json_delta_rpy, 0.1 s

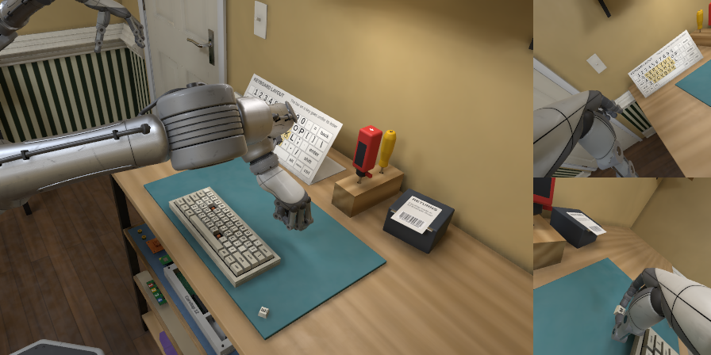R 675 -338 53, 3 -5 -100, 20 -98 6, 4, tips 17 36 122, 19 65 124, 7 47 78, -11 44 69. L 566 322 294, 0 0 -100, -100 0 0, 104, tips 9 10 133, 25 -112 135, 7 -113 135, -11 -113 131. Base. Camera 194 -836 675, 51 63 -58, 80 -60 5

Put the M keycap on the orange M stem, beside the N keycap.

{"right": {"position": {"x": -23.0, "y": 13.8, "z": 0.0}, "rotation": {"roll": 0.0, "pitch": 0.1, "yaw": -2.8}, "grip": 0.02}}
